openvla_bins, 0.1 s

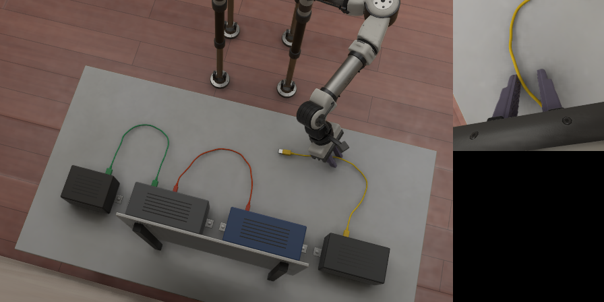R 334 25 1552, 45 55 71, -55 79 -27, 26. Base. Camera 1509, -1 -30 -95

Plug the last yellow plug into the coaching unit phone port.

128 127 125 128 128 128 92 128 128 128
